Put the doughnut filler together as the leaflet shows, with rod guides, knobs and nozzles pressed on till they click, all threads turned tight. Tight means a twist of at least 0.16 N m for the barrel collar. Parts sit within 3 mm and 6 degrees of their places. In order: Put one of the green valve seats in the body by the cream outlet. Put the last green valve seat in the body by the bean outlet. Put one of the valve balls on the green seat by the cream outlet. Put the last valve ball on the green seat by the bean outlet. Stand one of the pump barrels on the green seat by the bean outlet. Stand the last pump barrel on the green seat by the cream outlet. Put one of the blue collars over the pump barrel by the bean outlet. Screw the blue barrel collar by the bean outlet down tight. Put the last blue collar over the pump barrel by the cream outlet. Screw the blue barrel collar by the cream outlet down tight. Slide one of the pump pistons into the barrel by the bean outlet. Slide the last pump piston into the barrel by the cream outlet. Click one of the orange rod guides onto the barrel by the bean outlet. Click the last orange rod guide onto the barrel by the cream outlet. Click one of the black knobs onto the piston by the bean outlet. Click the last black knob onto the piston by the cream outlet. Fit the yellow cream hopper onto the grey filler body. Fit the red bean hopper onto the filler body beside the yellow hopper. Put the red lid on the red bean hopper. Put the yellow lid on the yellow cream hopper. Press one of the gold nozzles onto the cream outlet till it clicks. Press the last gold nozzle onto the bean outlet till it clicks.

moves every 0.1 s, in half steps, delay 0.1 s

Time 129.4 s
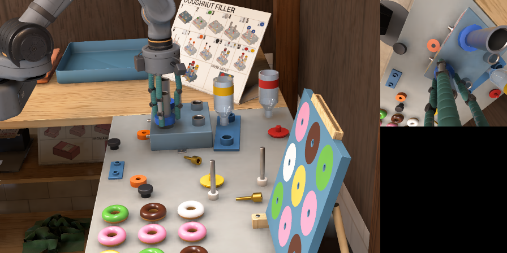C524 R476671651500600500530500596056e446552630

R500500500500608500500
R500500500500608500500
R500500500498608500500
R500500500498610500500
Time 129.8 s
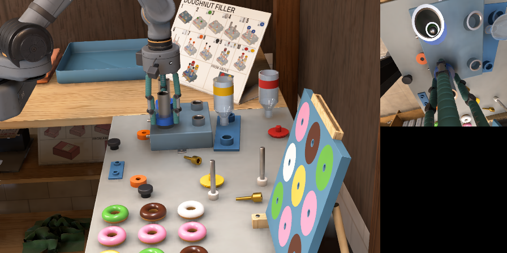C524 R476672651500600500590500543056e446552630

R500500500498608500500
R500500498498608500500
R500500498498608500500
R500500498498608500500
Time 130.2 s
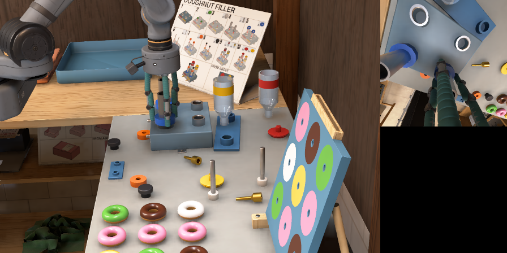C524 R476672651500600500593500462056e446551631

R500500498498608500500e500504500
R500500498498584500500
R500500498498540500500
R500500500500516500504
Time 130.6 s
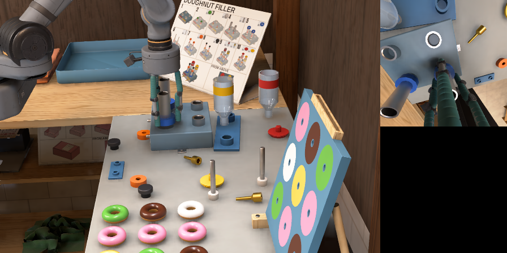C524 R476672651500600500544500410057e446551631

hold
hold
hold
hold
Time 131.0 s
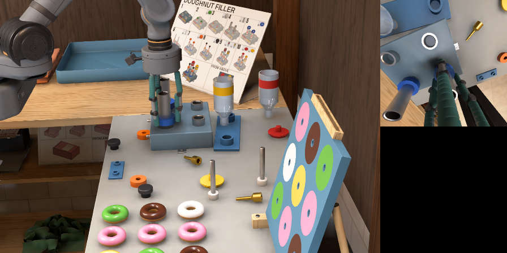C524 R476672651500600500539500408056e446551631

R500500500500504500510
hold
hold
R500500500
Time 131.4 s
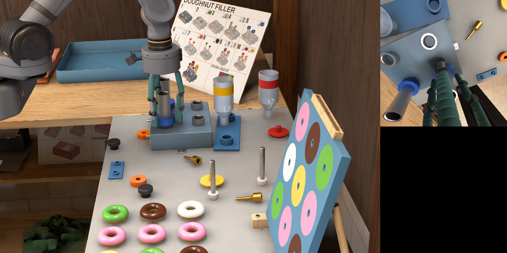C524 R476672651500600500538500407066e446551631

R500488500
R500468500
R500442500
R500416500
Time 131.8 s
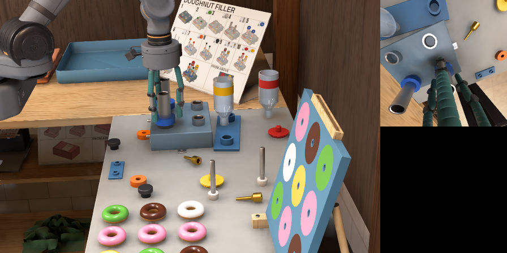C524 R476667651500600500537500407066e445549630

R502402494500498502500
R507402482500496502500
R516420459500492500500
R527446433498484500500
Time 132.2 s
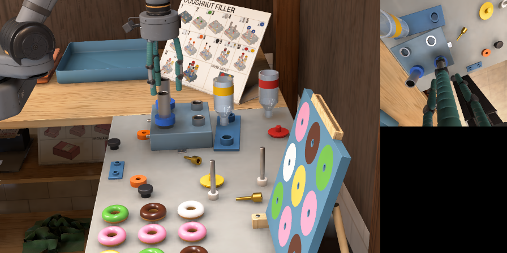C524 R477646648500600500540500408066e436540624

R532476413498480502500
R536504405500480502500
R536520403500480500500
R534524405500480500500
